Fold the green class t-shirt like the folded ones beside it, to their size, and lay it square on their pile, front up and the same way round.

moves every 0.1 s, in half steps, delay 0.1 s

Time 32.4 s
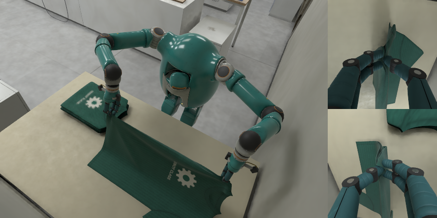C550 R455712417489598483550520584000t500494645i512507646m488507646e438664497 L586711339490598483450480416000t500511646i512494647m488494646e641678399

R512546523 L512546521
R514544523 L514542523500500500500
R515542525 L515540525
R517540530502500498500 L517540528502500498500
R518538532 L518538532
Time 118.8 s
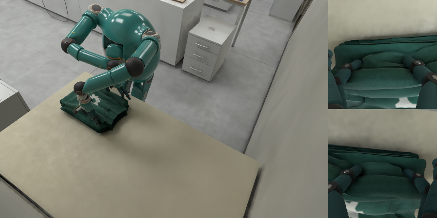C550 R447755490500600500592500461101t500452645i512593637m488548646e379690522 L414754442500600500421500561102t500549646i512407637m488453647e481663450

hold
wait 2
Rt500482500i500474510m500519500 Lt500517500i500525510m500478500
R500498500t500473499m500522500 L500500502t500526498m500473498
R500496500t500472497i500479507m500524498 L500496500t500528496m500473496
R500494502500502498500t500480496m500509499 L498492500t500520495m500483496
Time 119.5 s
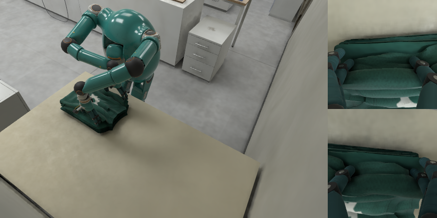C550 R446755490500600500592500461118t500433646i512571646m488565647e379690522 L415754442500600500421500561119t500566646i512428646m488432647e481662450

R500490502t500490497m500501500 L496490499m500499500
R502490502t500497499m500496501 L498490500t500497501m500507502
R501492504t500511503i500496501m500495501 L498492498t500487504i500503501m500509503
R503494505t500521506i500490503m500490503 L497494495t500477505i500510502m500512504
R505496507t500530506i500483503m500484504 L495496493t500472505i500517503m500517505
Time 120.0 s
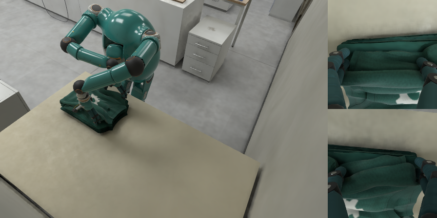C550 R447753491501600500592499460124t500426644i512566647m488568647e379689522 L414752442500600500421500562122t500571645i512433647m488430647e481661450

R506498509t500526504i500483503m500484504 L494498491t500475503i500517503m500517504
R506498511t500514501i500491501m500491502 L494498489t500486501i500510501m500511502
R508498512t500500499i500500499m500499499 L492498488t500499500i500501500m500501500
R508498514t500493498i500504498m500504498 L491498486t500507498i500496498m500496498
R508498514 L492498486t500508498
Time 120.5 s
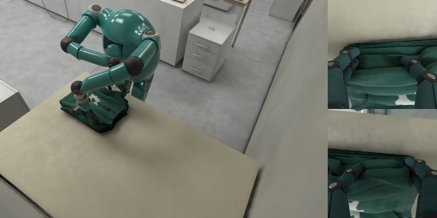C550 R449752494501600500592499460087t500449648i512552649m488554650e379689522 L412751439500600500421500562084t500548649i512448649m488445650e479662450

R508496514t500497498i500501499m500501498 L492498486m500498497
R509496514t500500498i500499499m500499498 L492496486t500518498i500486498m500490497
R509496514t500488498i500511499m500508498 L491496486m500490498
R509494514t500485499i500515499m500512499 L491494484
R509494516 L491494484500502500500
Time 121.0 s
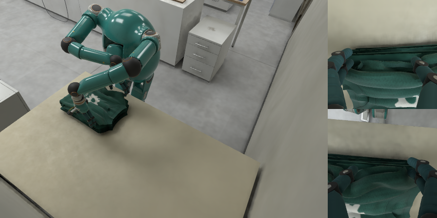C550 R451750498501600500592499460107t500437646i512561648m488562647e380689522 L410750435500600500421500562116t500567646i512434647m488434647e477663450

R508492514 L491492484
R506490511 L492492488i500499500
R504488509 L495490493
R503486505 L496486497
R502482502 L498482500
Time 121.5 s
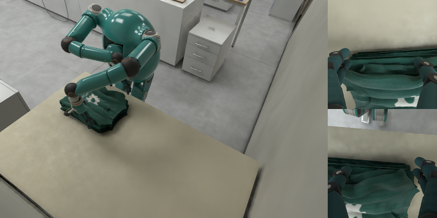C550 R452747500501600500592499460118t500431646i512567647m488567647e380688521 L408747432500600500422500562119t500569646i512433647m488433647e476663451

R498474502 L498476500
R498468502 L498470502
R498464502 L498466502
R496464501 L498466502
R496466501500502500500 L495466503500498500500
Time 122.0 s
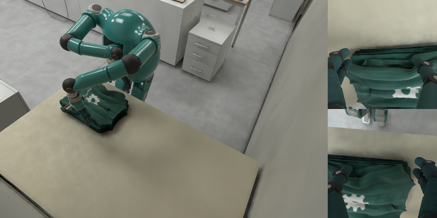C550 R452740501501600500592499460118t500431646i512567647m488567647e380684521 L407740432500600500422500562119t500569646i512432647m488433647e476660451

R493468503500504500500 L495468505500496500500
R489468502500506500500 L497470507500494500500
R484468499500508500500 L496470511500492500500
R478470498500508500500 L495470517500494498500
R474470495500506500500 L496470522500494498500e498474510
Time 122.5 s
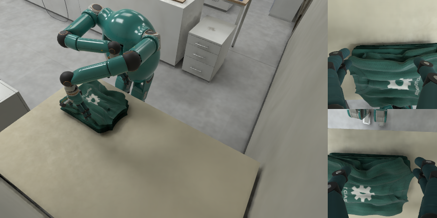C550 R449731501501600500589499455118t500431646i512567647m488567647e377679522 L406731434500600500419500558119t500569646i512432647m488433647e477656452

R471470494502506500500 L495470526500492500500
R467470493502508500500 L495470527500492500500
R469476494500508500500 L497476526500494500500
R474478495 L496478522500496500500
R480484496500504500500 L499484516500496500500
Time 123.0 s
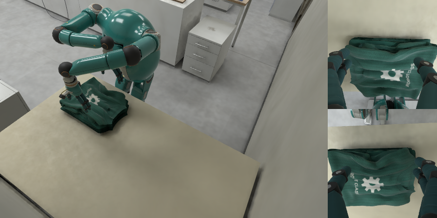C550 R440723499501600500586499450118t500431646i512567647m488567647e370675525 L405723442500600500415500553119t500569646i512432647m488433647e477649455

R486490497 L500490512
L499494506
R498498500
hold
hold
R498502498t500505500i500497500m500497500 L502504502t500495500i500504500m500503500
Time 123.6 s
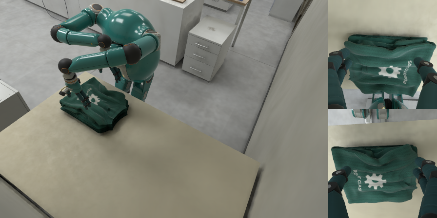C550 R438721499501600500586499449118t500431646i512567647m488567647e369674525 L405721443500600500414500552119t500569646i512432647m488433647e477648455

R496506497t500513500i500489500m500489500 L501506504t500487500i500512500m500511500
R493508497i500489500m500489500 L500508508i500512500m500511500
R491510494t500508500i500489500m500489500 L500510510t500492500i500511500m500511500
R489514492500500502500t500505500i500489500m500489500 L501512515t500495500i500512500m500511500
R487516491t500504500i500489500m500489500 L503516517t500496500i500512500m500511500
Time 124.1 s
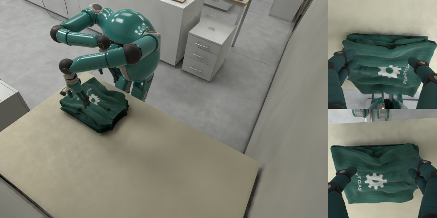C550 R436723498501600500586499449095t500443646i512556647m488556647e368675526 L405723445500600500414500552095t500557646i512445647m488444647e477648455

R485518491t500505500i500489500m500489500 L503516515502498500500t500495500i500512500m500511500
R485518491t500507500i500489500m500489500 L501518515t500493500i500512500m500511500
R487518491t500508500i500489500m500489500 L501518515t500492500i500512500m500511500
R489518492t500509500i500488500m500488500 L501518515t500491500i500512500m500512500
R489518492t500509500i500488500m500488500 L501518515t500491500i500512500m500512500
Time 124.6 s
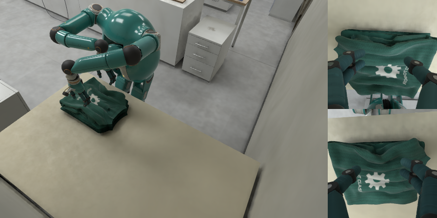C550 R433728496500600500586500449068t500453646i512538647m488538647e365678527 L405728450500600500414500551067t500547646i512464647m488462647e477649454

R489518492t500508500i500489500m500493500 L502518513t500491500i500505500m500506500
R491518494t500511500i500494500m500494500 L502518511t500489500i500505500m500506500
R491520494t500512500i500496500m500496500 L502520511t500488500m500504500
R491520494t500501499i500498499m500498499 L502520511t500497499i500503499m500504499
R493520495t500508498i500492498m500491498 L500518510t500487497i500512497m500512497
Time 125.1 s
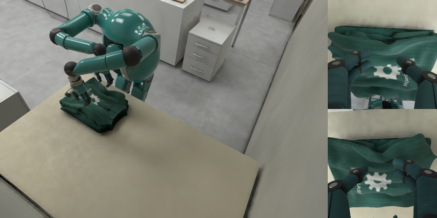C550 R430733494500600500586500449044t500466646i512527647m488528647e364681528 L406733453500600500414500551044t500533646i512473647m488472647e477651454

R495520495t500505500i500499500m500499500 L500518508t500497499i500502499m500502499
R494520497t500510498i500494499m500494499 L501520506t500487497i500508498m500508498
R494520497t500518495i500489497m500489497 L501522506t500501501i500495501m500495501
R494520497t500500501i500503500m500503500 L501522506
R494522497t500495502m500506501 L501522506i500494502e494502501
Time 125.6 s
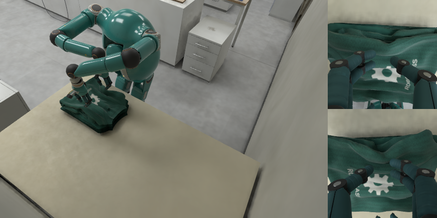C550 R428739493500600500586500449018t500482643i512517645m488518645e363684529 L406739455500600500414500551028t500523644i512479645m488478645e476654453

R494522497i500509502 L501520506
R496522497 L501520506
R497522495 L501522504
R496524497 L502524502
R496524497 L502524502
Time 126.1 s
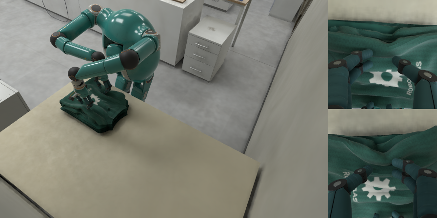C550 R427745492500600500586500449035t500473645i512526646m488526646e363688529 L406745456500600500414500551035t500527645i512474647m488474646e474656453

R498520498 L501520504
R500516500 L500516502
R500512500 L500512500
R500508500 L500508500
R500504500
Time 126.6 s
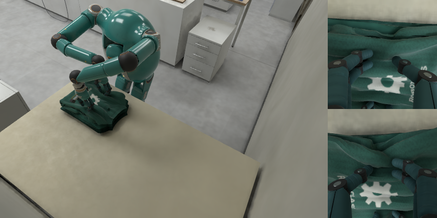C550 R427749491500600500586500449035t500473645i512526646m488526646e363690530 L406749457500600500414500551035t500527645i512474647m488474646e473658453

L500502500
hold
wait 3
R500502500
L500502500
R500504500 L500504500
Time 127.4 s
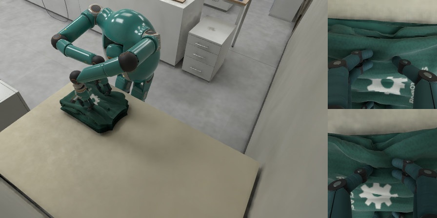C550 R427750491500600500586500449035t500473645i512526646m488526646e363691530 L406750457500600500414500551035t500527645i512474647m488474646e473658453

hold
R500502500 L500502500
R500502500 L500502500
hold
R500504500 L500502500
Li500499499
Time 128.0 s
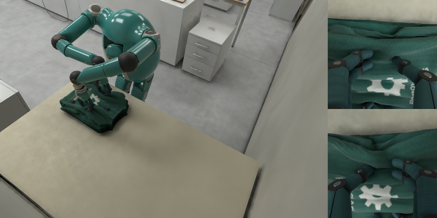C550 R427751491500600500586500449035t500473645i512526646m488526646e363691530 L406750457500600500414500551035t500527645i512474647m488474646e473658453

L500502500
R500502500
L500502500
hold
Li500500501
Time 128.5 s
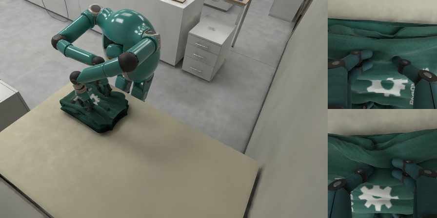C550 R427751491500600500586500448035t500473645i512526646m488526646e363691530 L406750457500600500414500551035t500527645i512474646m488474646e473658453

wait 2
Li500500501
R502502502t500499500 L498502498
R503502505 L497502495
R503502507 L497502495
R503502507 L497502495
R501502504i500500501 L497502495
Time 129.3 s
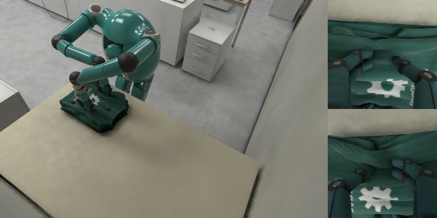C550 R427752492500600500586500449036t500473645i512526646m488526646e363691530 L406751456500600500414500551035t500527645i512474647m488474646e473659453

R503502505 L497500495
R503502505 L497500495
R503502505 L495502493t500501501
R503502505 L495502493
R503502507i500500499 L497502495
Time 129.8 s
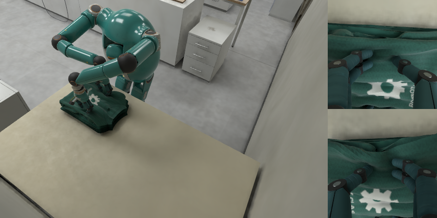C550 R428752494500600500586500448036t500473645i512526647m488526646e363692530 L405751455500600500414500551035t500527645i512474647m488474646e472660453

R503502507 L497502495
R503502505 L497500493i500500499
R503502505t500501500 L497500493
R503502507 L497502495
R503502507 L497504495
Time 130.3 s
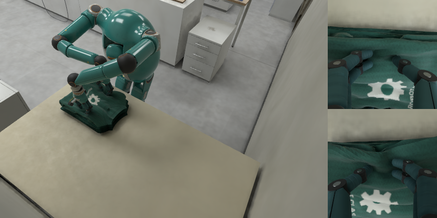C550 R429752495500600500586500449035t500473645i512526646m488526646e363692530 L404751453500600500414500551036t500527646i512474646m488474646e471661453

R503502505 L497502495t500499499
R503502505 L497502493
Li500500501
hold
Rt500499500 L500500500m500500501
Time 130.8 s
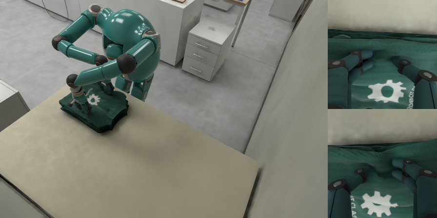C550 R430752496500600500586500448035t500474645i512526646m488526646e363693530 L404751452500600501414500551035t500527645i512474646m488474646e471661453

hold
Rm500501501
hold
R502498502i500501501 L500498500t500500501m500499500
R502494502 L500494498
R502486500 L498488498
R502480498502500502500 L498482500
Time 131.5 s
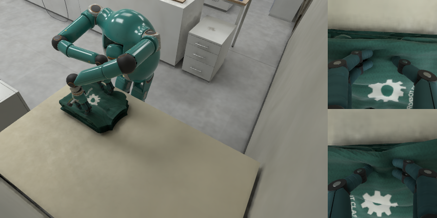C550 R430751497500600500586500449036t500473645i512527647m488526647e363692530 L403750452500600500414500551035t500527646i512474647m488474647e471660453

R500482498i500499499m500499499 L498484500
R500488500 L500488500
R500494502
hold
L500500500
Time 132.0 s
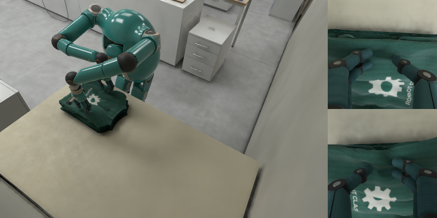C550 R430748497499600500586501449035t500473645i512526646m488525646e364690529 L403747452500600500414500551036t500527646i512474647m488474647e472659453

hold
Rt500497500i500503500m500503500 Lt500502500i500499500m500499500
R500498498t500489500i500512500m500512500 L500498500t500510500i500490500m500491500
R500494500t500481500i500520500m500520500 L500494500t500518500i500482500m500482500
R502490500t500475500i500525500m500525500 L500490498t500524500i500475500m500476500
R502486500t500473500i500527500m500527500 L500486498t500527499i500473499m500473499
R502482500t500473500i500528500m500528500 L498482498t500528499i500475499m500475499
R502478500500498498500t500478500i500523500m500523500 L498478500t500525499i500480500m500480500
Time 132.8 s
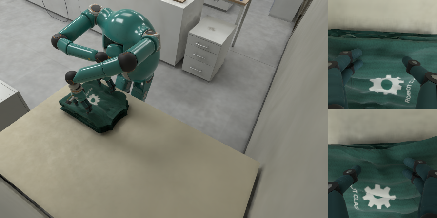C550 R430746497499600500586501449087t500447646i512551647m488551647e364689529 L403745451500600500414500551084t500551646i512450647m488450647e472658453

R502476500t500486499i500513499 L500476498t500515499i500486500m500486500
R502476500500500500500t500493499 L500476498498500498500t500507499i500491499m500491499
R502476500t500498500i500501500 L500476498t500502500
R502476502t500501500 L500478498500500500500t500501500i500498500
R502476502t500501500 L501478496
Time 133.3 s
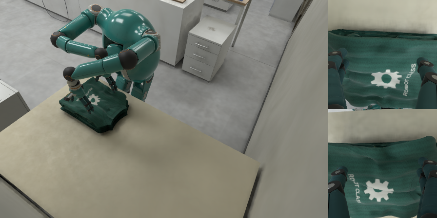C550 R431740497500600500586500449126t500424645i512574646m488574647e364686528 L403739451501600500414501551126t500575645i512427647m488428646e473655454

R502476500 L500476498m500499500
R502476500 L498476498
R502476500 L498476498
R502476500 L500476498
R502476500 L500476498
